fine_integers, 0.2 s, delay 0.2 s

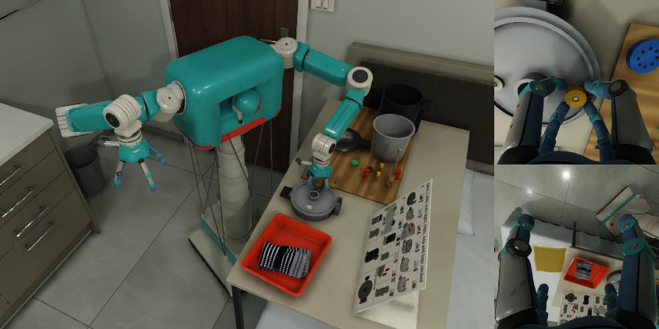R 320 -495 450, 0 0 -100, 0 100 0, 126, tips 0 -73 123, 72 0 123, 0 72 123, -72 0 123. L 416 146 61, 0 0 -100, -99 16 0, 33, tips 0 23 123, 24 0 124, 0 -23 123, -23 0 123. Base. Camera 1149 -697 1239, -59 40 -70, 59 81 -3
32042,-49454,44999,5,-31399,-5,12610,0,-7258,12321,7242,0,12326,0,7239,12327,-7244,0,12325,41648,14559,6102,-20298,23948,49,3342,0,2333,12309,2398,0,12355,0,-2349,12333,-2324,0,12343,0,0,0

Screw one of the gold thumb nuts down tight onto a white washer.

32033,-49449,45011,3,-31407,-2,12610,0,-7253,12323,7235,0,12329,0,7235,12329,-7235,0,12329,41696,14546,6105,-28620,12917,8,3368,0,2250,12315,2345,0,12356,0,-2373,12336,-2336,0,12339,-4,4,3
